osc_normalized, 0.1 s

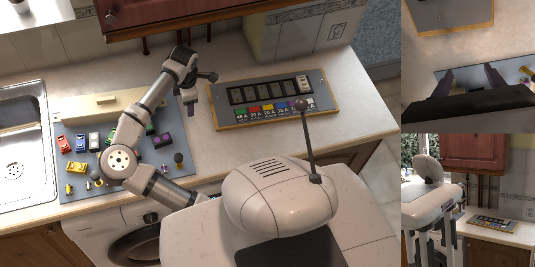R 724 11 92, 0 -1 -100, -100 4 0, 69. Base. Camera -58 200 1252, 49 -14 -86, -30 -95 -1

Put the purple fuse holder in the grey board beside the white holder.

[0.002, 0.143, -0.001, -0.006, -0.001, 0.025, -0.26, 0.000, 0.000, 0.000]
